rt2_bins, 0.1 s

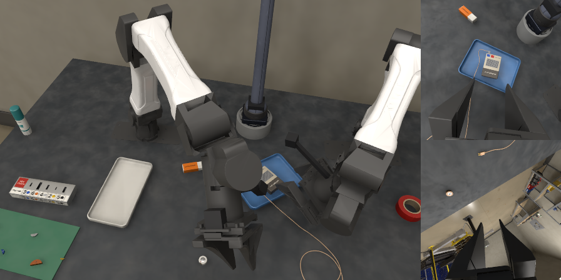R 477 -11 154, 72 22 -66, 10 91 40, 33. L 230 85 81, -38 -42 -82, -76 65 2, 63. Camera 736 -37 757, -66 -8 -75, -12 99 0

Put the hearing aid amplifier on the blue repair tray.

1 128 128 128 128 128 128 141 128 128 128 128 128 128 41
